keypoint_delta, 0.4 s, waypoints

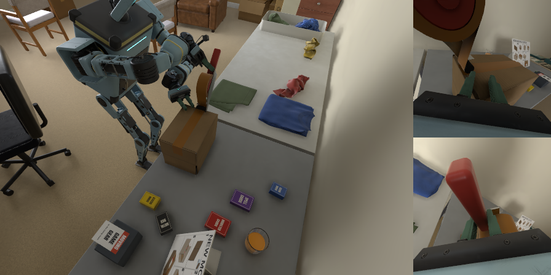R 45 555 872, 67 31 -68, -22 -78 -58, 22. L -70 700 766, 55 17 -82, -83 -1 -56, 31. Base. Camera 905, 2 78 63, 100 -3 0

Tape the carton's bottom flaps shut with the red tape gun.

R514513533493478483504511510 L502507499499507502499507502 B500500500
